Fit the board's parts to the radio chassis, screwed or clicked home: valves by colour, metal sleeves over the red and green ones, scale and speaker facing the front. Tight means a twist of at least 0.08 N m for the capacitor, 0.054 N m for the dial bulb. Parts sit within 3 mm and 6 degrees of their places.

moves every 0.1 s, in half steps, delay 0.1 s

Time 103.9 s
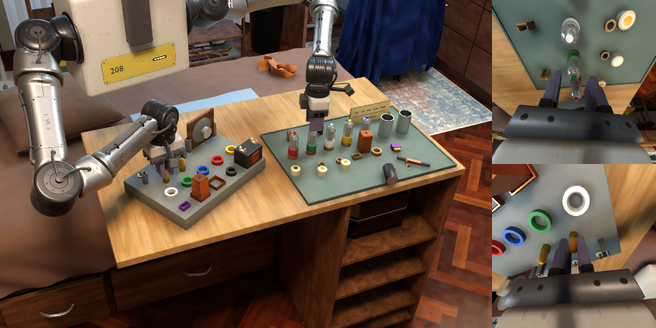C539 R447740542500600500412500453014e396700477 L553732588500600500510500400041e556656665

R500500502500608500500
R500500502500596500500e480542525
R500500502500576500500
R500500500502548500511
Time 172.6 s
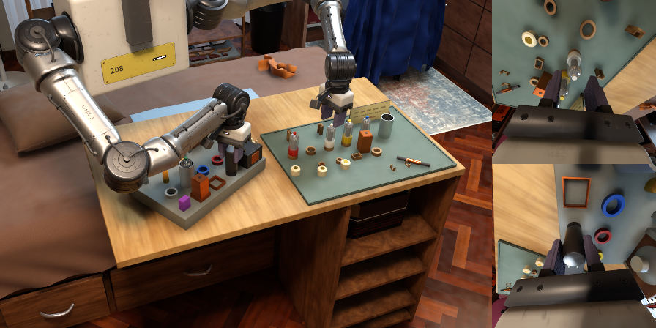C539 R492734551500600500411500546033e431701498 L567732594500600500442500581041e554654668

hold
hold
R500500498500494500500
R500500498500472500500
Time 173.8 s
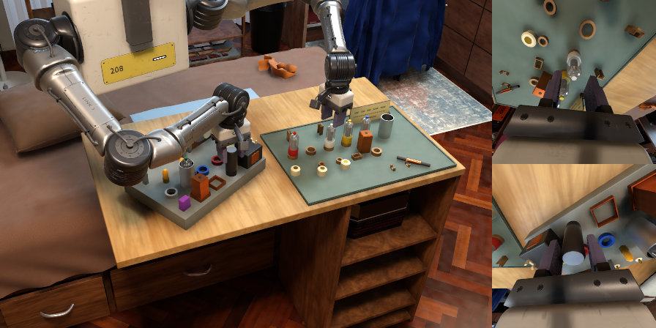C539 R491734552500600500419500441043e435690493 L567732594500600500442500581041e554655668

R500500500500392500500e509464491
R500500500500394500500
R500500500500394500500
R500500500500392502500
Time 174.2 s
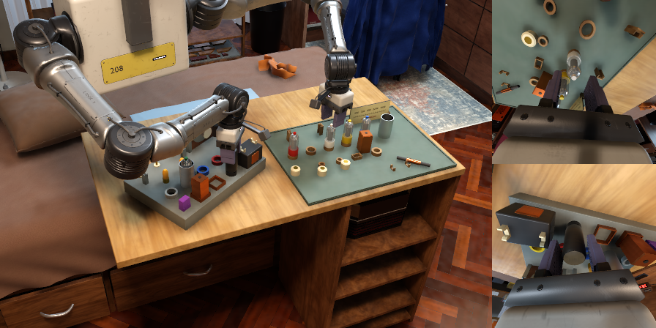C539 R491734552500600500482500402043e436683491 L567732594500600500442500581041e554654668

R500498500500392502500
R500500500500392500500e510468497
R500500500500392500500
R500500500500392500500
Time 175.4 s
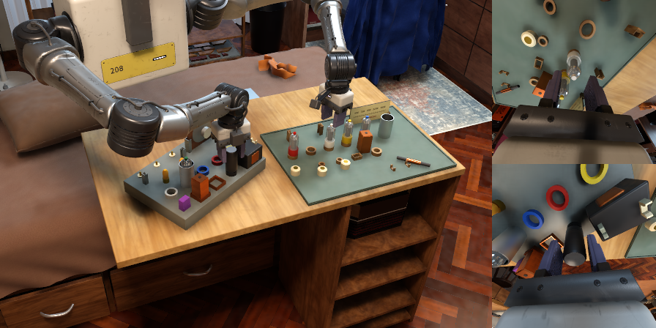C539 R492734552500600500585500552043e441667491 L567732594500600500442500581041e554654668

R500500500500392500500
R500500500500392500500
R500500500500396500500
R500500500500414500500
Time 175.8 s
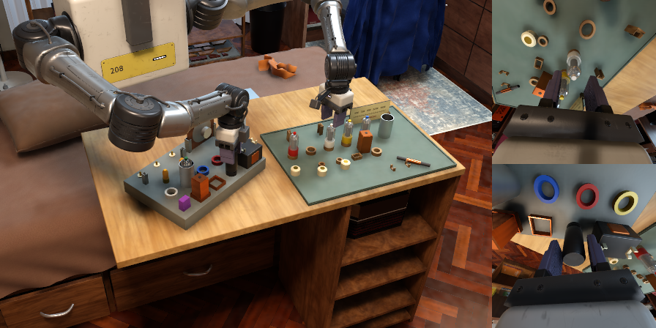C539 R492734552500600500526500597043e442664491 L567732594500600500442500581041e554654668

R500500500500436500500e504482502
R500498500500466500500
R500498500500488500500
hold
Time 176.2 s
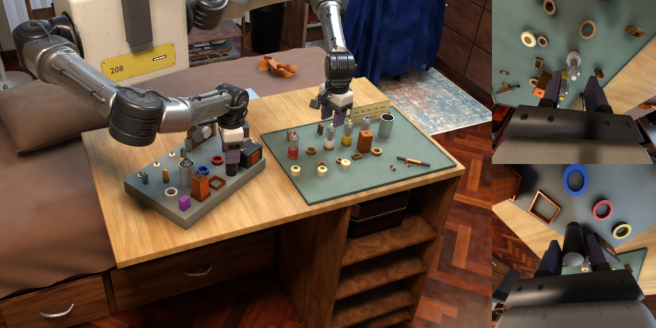C539 R492734552500600500479500598043e443661491 L567732594500600500442500581041e554655668

hold
R500500500500500500460
R500500500500500500460
R500500500500500500460
hold
R500500500500500500460
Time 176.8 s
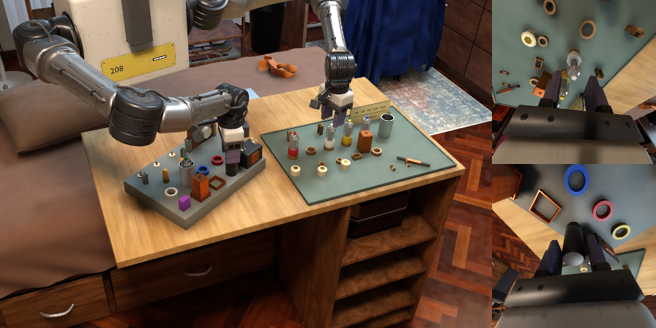C539 R491734552500600500478500598040e443661491 L567732594500600500442500581041e554655668

hold
hold
hold
R500500502500514500500
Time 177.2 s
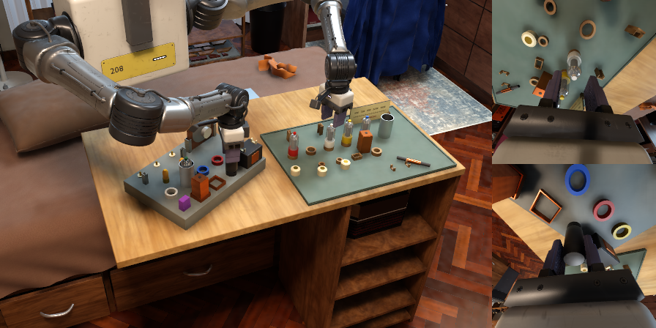C539 R492734551500600500478500598033e443661491 L567732594500600500442500581041e554655668

R500500502500542500500
R500500502500570500500
R500500502500592500500
R500500502500604500500
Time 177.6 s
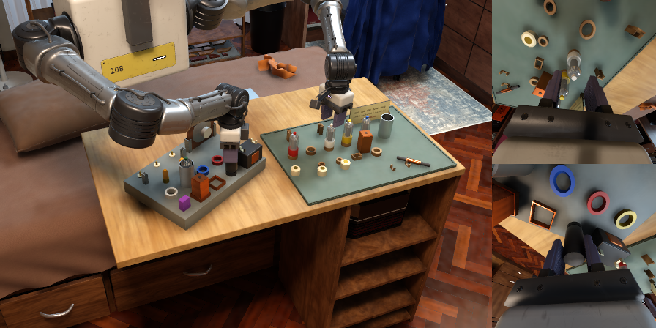C539 R492734551500600500512500599033e442662491 L567732594500600500442500581041e554655668

R500500502500608500500
R500500502500608500500
R500500500500608500500e494514496
R500500500500608500500
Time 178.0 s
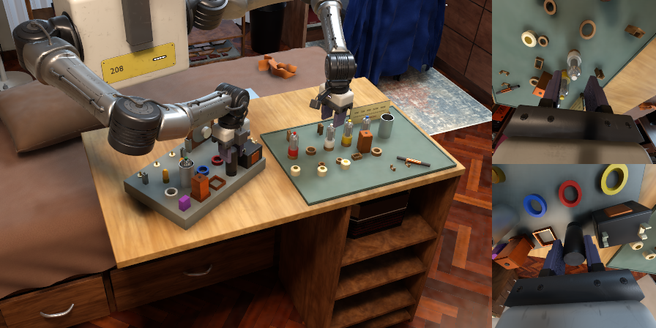C539 R492734552500600500577500563033e441667491 L567732594500600500442500581041e554655668

R500500500500608500500
R498500500500608500500
R498500500500608500500
R498500500500608500500
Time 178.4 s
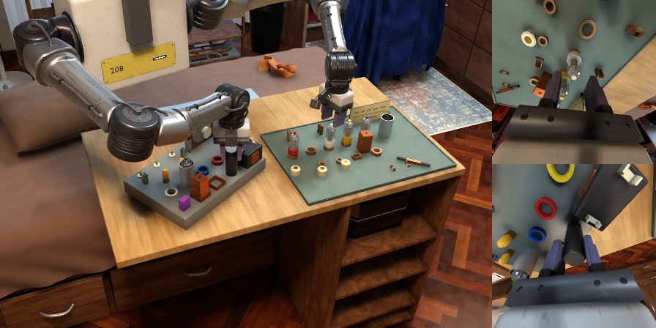C539 R492734552500600500600500492033e440670490 L567732594500600500442500581041e554654668

R498500500500608500500e494520500
R498500500500608500500
R496500500500608500500
R496500500500608500500
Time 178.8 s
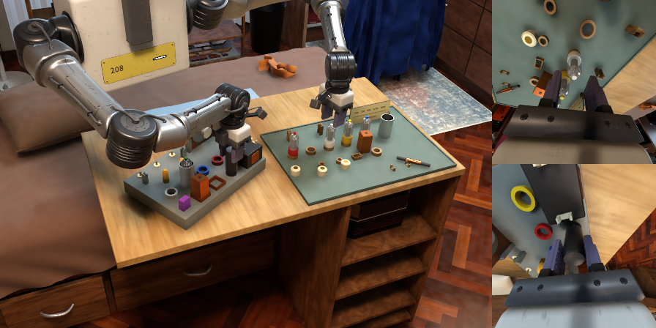C539 R492734552500600500566500425033e439675491 L567732594500600500442500581041e554654668

R496500500498608500500
R496500500498606500500e492526502
R496500500498608500500
R496500502498608500500
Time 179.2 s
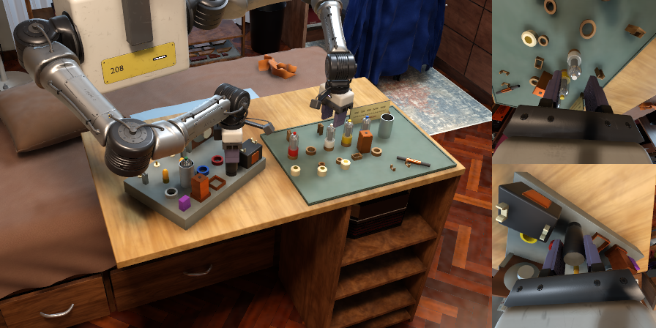C539 R492734551500600501496501400033e437681491 L567732594500600500442500581041e554654668

R496500502498606500500e492528506
R496500502500606500500
R496500502500608500500
R496500502500608500500e493532510
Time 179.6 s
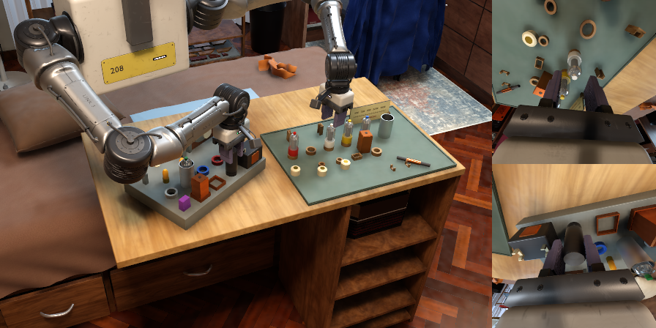C539 R492734551500600500428501430033e435687492 L567732594500600500442500581041e554654668

R496500504500608500500
R496500504500608500500
R496500504500608500500
R498500504500596500500e493530516
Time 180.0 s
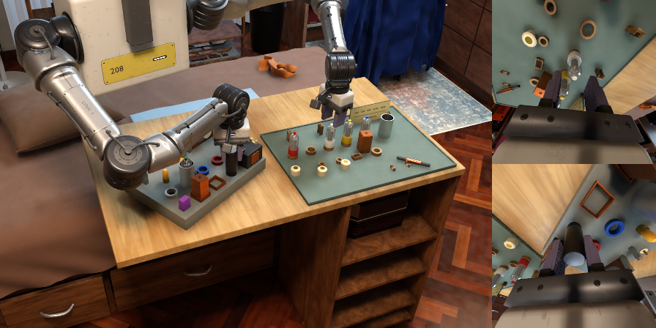C539 R492734551500600500400500500033e433695495 L567732594500600500442500581041e554655668

R498500504500574500500
R498500504500548500510
hold
hold
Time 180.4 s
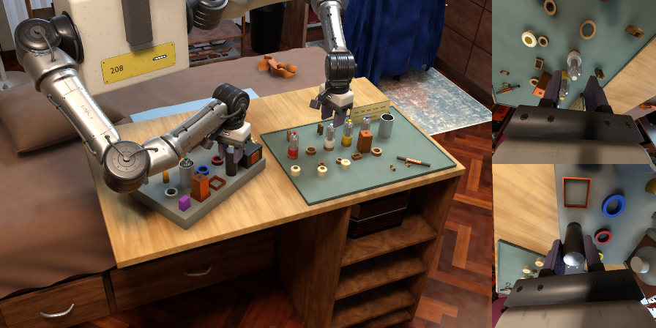C539 R492734551500600500411500546033e431700497 L567732594500600500442500581041e554654668

hold
R500500500500500500500
hold
R500500500500486500500
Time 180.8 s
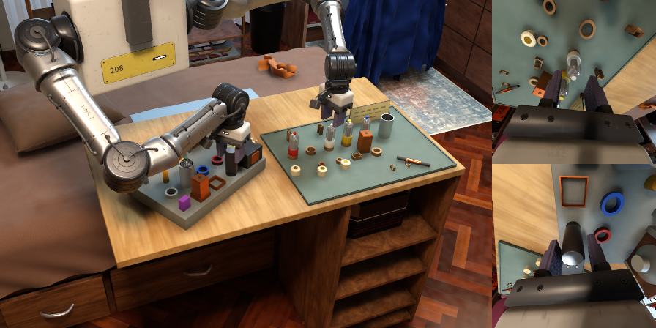C539 R492734552500600500411500546043e431701498 L567732594500600500442500581041e554654668

R500500500500458500500
R500500500500430500500
R500500500500408500500
R500500500500398500500e513458483
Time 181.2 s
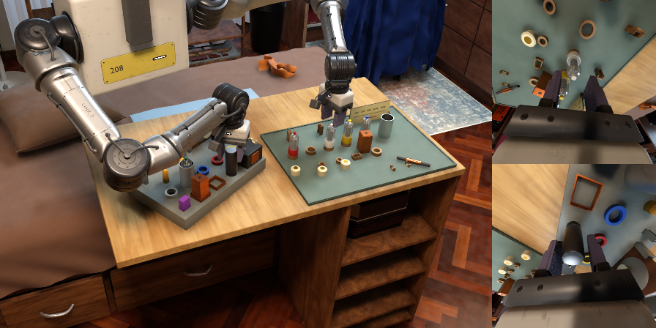C539 R492734552500600500401500513043e432698496 L567732594500600500442500581041e554654668

R500500500500392502500
R500500500500392502500
R500500500500392500500
R500498500500392500500
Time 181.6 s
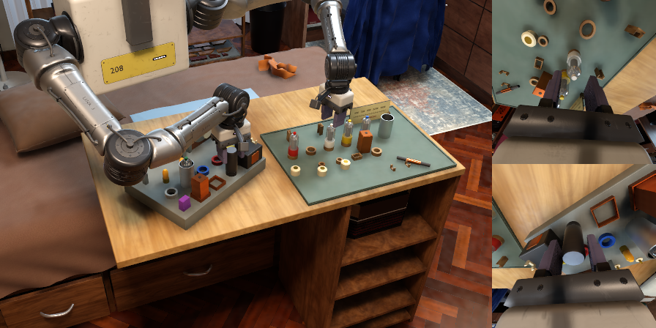C539 R492734552500600500419500441043e435690493 L567732594500600500442500581041e554654668

R500498500500392500500
R500500500500394500500e512464493
R500500500500392500500
R500500500500392502500
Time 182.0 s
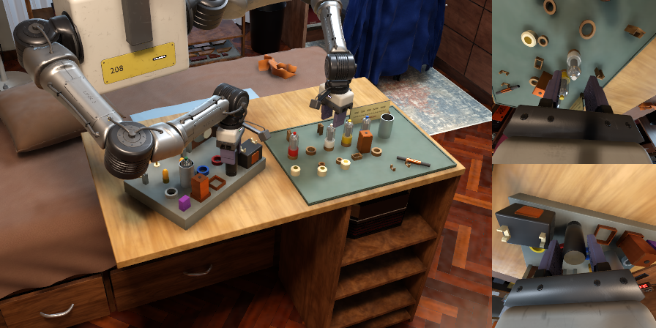C539 R491734552500600500482500402043e436683491 L567732594500600500442500581041e554654668

R500500500500392502500
R500500500500392500500
R500498500500392500500
R500500500500392500500e508470498
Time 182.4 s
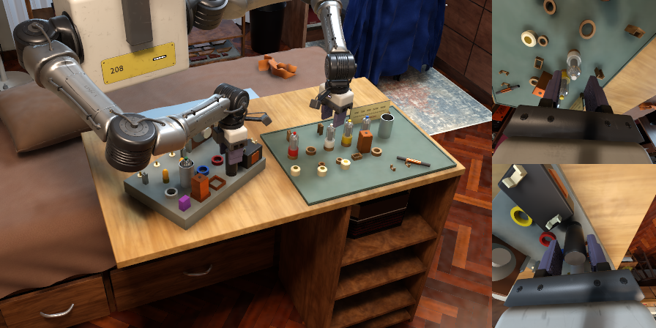C539 R492734552500600500555500417043e438678491 L567732594500600500442500581041e554654668

R500500500500392500500
R500500500500394500500
R500500500500394502500
R500500500500392502500
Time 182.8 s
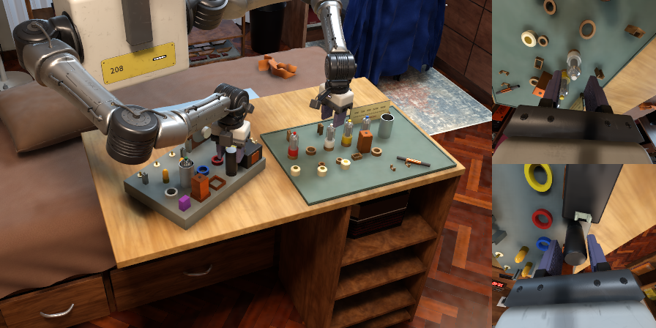C539 R491734552500600500598500478043e440672490 L567732594500600500442500581041e554654668

R500500500500392500500
R500500500500392500500e506472500
R500500500500392500500
R500498500500392500500
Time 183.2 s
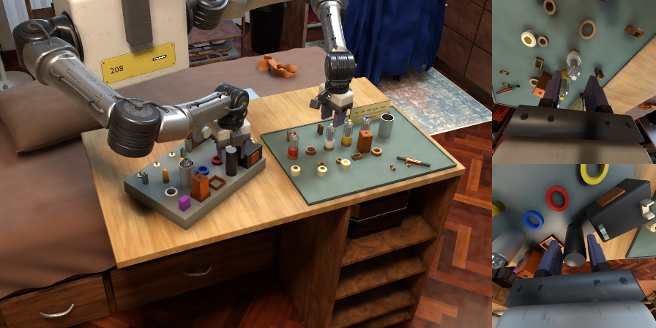C539 R491734552500600500585500552043e441668491 L567732594500600500442500581041e554654668

R500500500502392500500
R500500500500392500500
R500500498500392500500
R500500500500404500500
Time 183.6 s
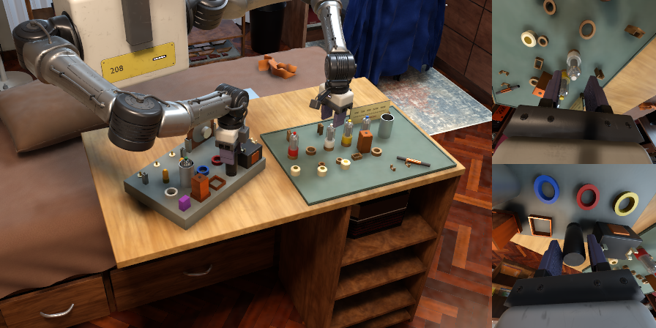C539 R491734552500600500526500597043e442664491 L567732594500600500442500581041e554654668

R500500500500424500500
R500500500500452500500
R500500500500478500500
hold
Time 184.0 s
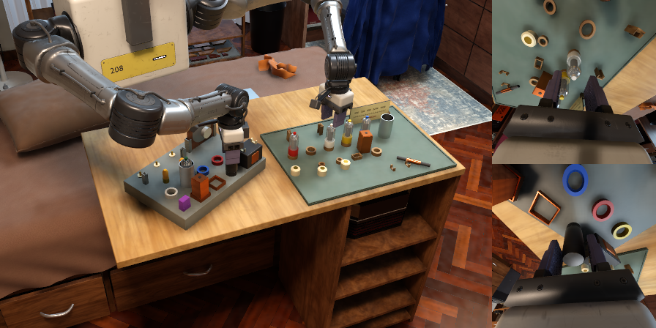C539 R491734552500600500478500598043e443662491 L567732594500600500442500581041e554654668

hold
R500500500500500500496
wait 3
R500500500500500500496
hold
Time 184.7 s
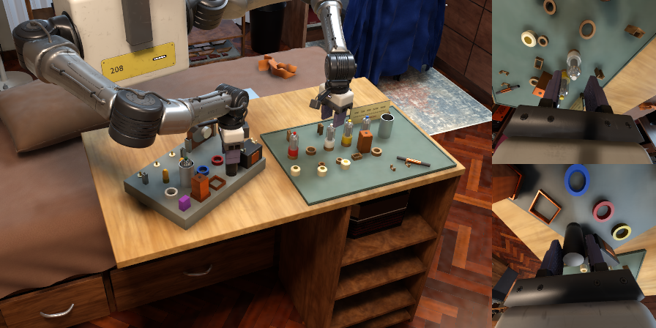C539 R491734552500600500478500597039e443662491 L567732594500600500442500581041e554654668

R500500500500500500496
hold
R500500502500500500496
hold
R500500502500506500500
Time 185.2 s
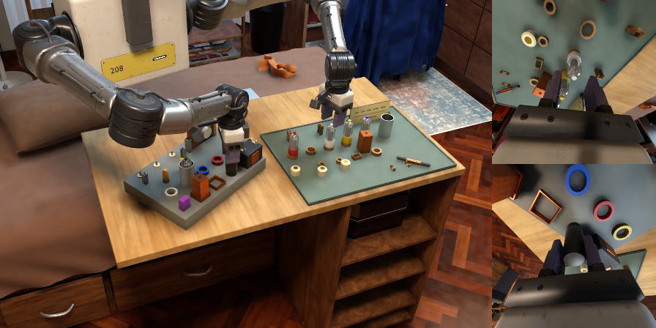C539 R491734551500600500478500597033e443662491 L567732594500600500442500581041e554654668

R500500502500528500500e502498502
R500500502500556500500
R500500502500582500500
R500500502500598500500
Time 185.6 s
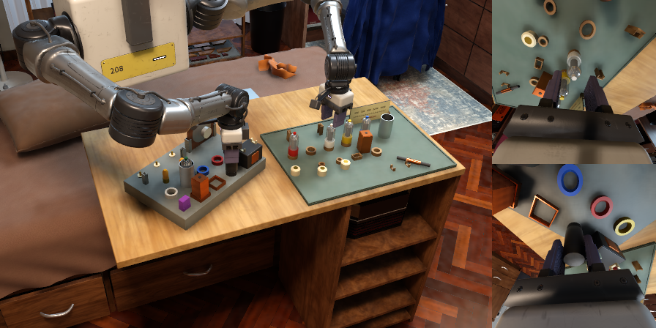C539 R491734551500600500497500600033e443662491 L567732594500600500442500581041e554655668

R500500502500606500500
R500500502500608500500e496514498
R500500500500608500500
R500500500500608500500
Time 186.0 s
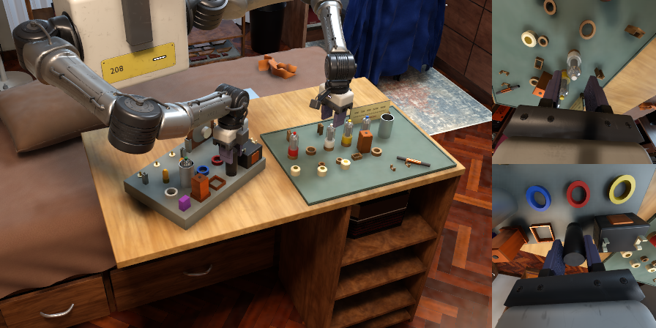C539 R492734552500600500564500577033e442666491 L567732594500600500442500581041e554654668

R500500500500608500500
R500500500500606500500
R498500500500606500500e494516498
R498500500500608500500
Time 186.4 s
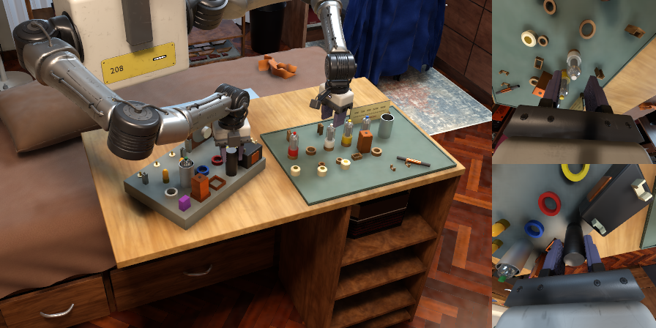C539 R492734552500600500599500512033e440670491 L567732594500600500442500581041e554654668

R498500500500608500500
R498500500500608500500
R496500500500608500500
R496500500500608500500e492522499
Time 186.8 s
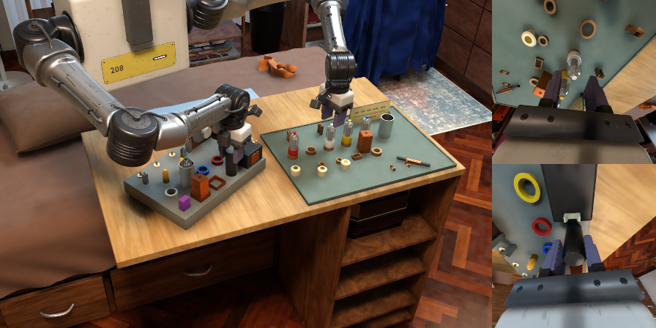C539 R492735552500600500579500439033e439675491 L567732594500600500442500581041e554654668

R496500500500608500500
R496500500500608500500
R496500500500608500500
R496500502500608500500
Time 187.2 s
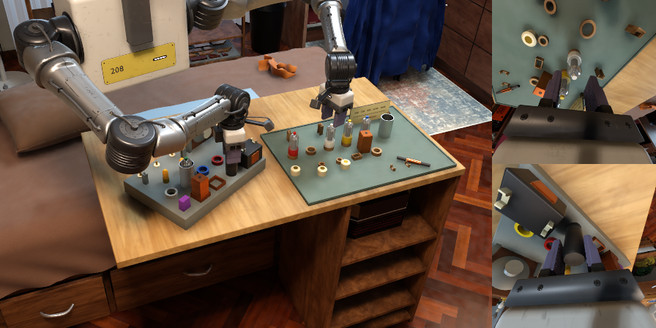C539 R492735551500600500516500401033e438680491 L567732594500600500442500581041e554655668

R496500502500608500500
R498500502500608500500e492526506
R498500502500610500500
R500500500500610500500
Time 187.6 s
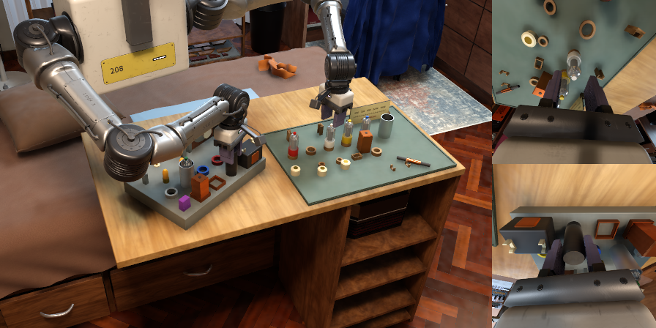C539 R491735552500600500443500418034e435686492 L567732594500600500442500581041e554654668

R500500500500610500500
R500500498498610500500
R500500498498610500500e491534513
R498502498500606500500
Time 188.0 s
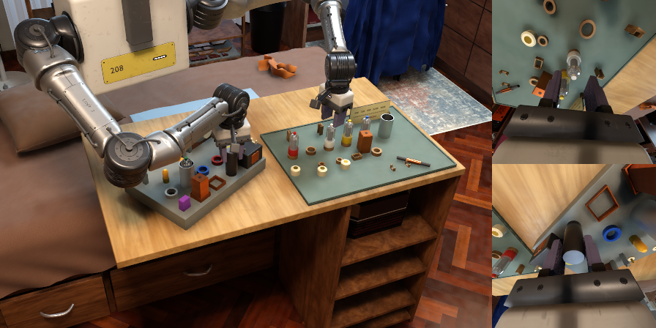C539 R492734552500600500402500480034e433694494 L567732594500600500442500581041e554654668

R498502500500590500500
R498502500500566500500
R496502500500536500500
hold
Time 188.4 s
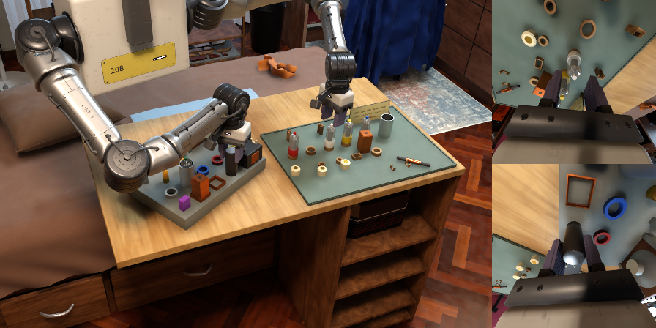C539 R492734552500600500409500540034e432700497 L567732594500600500442500581041e554654668

R496500500500504500500
hold
hold
R498500500
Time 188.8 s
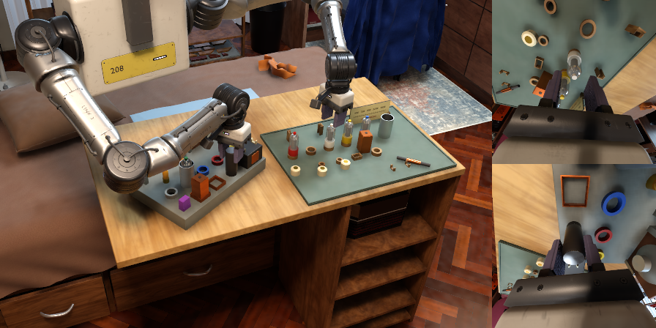C539 R492734552500600500411500546033e431701497 L567732594500600500442500581041e554654668

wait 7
R500500500500500500510
R500500500500500500509
hold
hold
hold
hold
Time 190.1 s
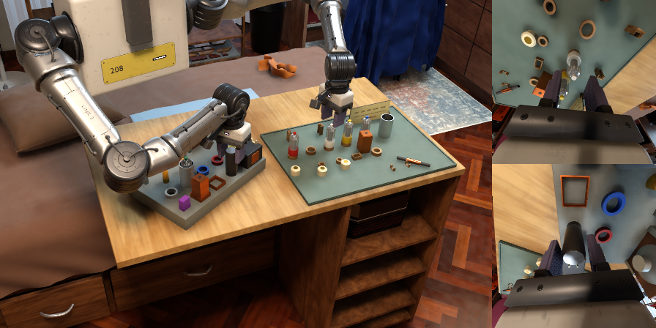C539 R492734552500600500411500546042e432701497 L567732594500600500442500581041e554654668

L500516500
L500534498
L500546498
L500548500
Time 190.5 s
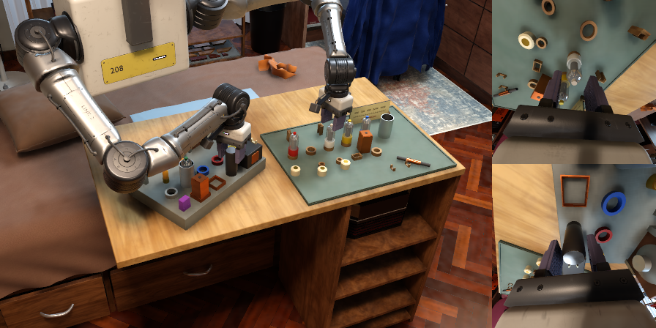C539 R492734552500600500411500546042e432701497 L567737594500600500442500581041e554655667

L500540500
L500528500
L500514500
hold
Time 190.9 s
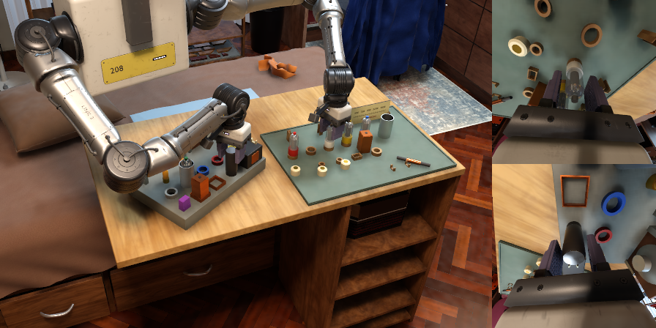C539 R492734552500600500411500546042e432701497 L567744594500600500442500581041e556658664

hold
L500500500500500500460
hold
hold
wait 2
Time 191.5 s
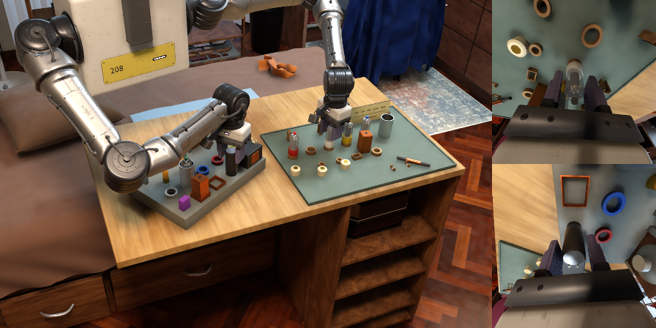C539 R492734552500600500411500546042e432701497 L567744594500600500442500581034e556658664

hold
hold
hold
R498476500 L498476500
R496448498 L496452496
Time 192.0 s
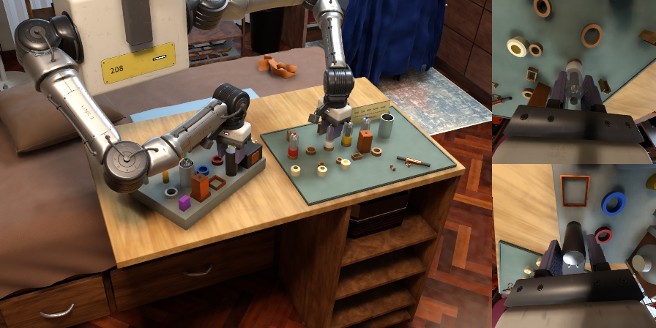C539 R492734552500600500411500546042e432701497 L567744594500600500442500581027e556658664

R493422486e511460481 L483430481
R488414467e503432458 L466424464
R474430432e476428435 L444440441
R462458404e447430421 L429464426
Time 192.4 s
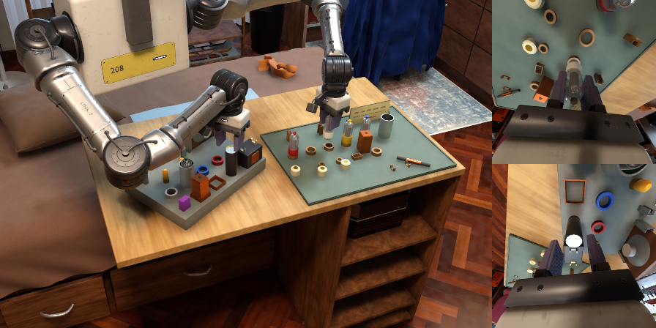C539 R490721549501600500411501546042e433693493 L564732591500600500442500581027e555656666

R455482391500500502500e425450423 L419480419
R457490390 L419482419
R457494392 L421484423
R459494392 L421484425
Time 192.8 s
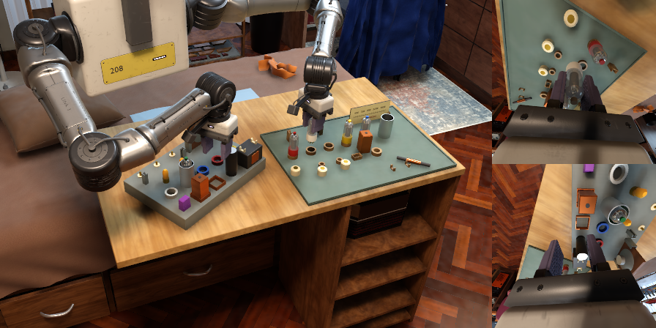C539 R482715528500600500411500546042e419682478 L548726575500600500442500581027e561661654

R457494388 L417484425e524528400
R457494388 L413484425
R457494388 L411482429
R457494390 L410484435
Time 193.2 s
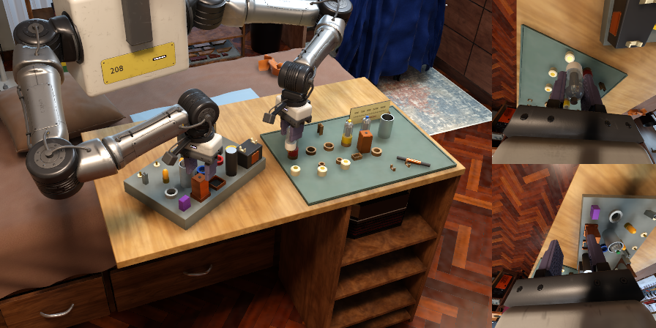C539 R473713506500600500411500546042e401679469 L531722560500600500442500581027e565667633

R457494392e425476479 L408484442
R457494390 L404484444
R457494390 L401482448
R457494390 L399482452
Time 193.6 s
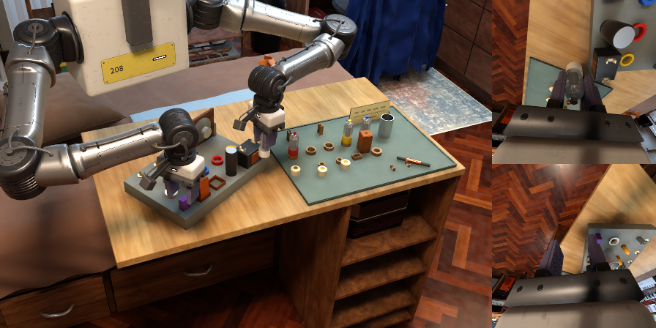C539 R464712483500600500411500546042e385675465 L512719547500600500442500581027e565673610

R457494390 L397482458e466510380
R457494390 L395484460
R457498392 L394484465
R459504396 L392484469
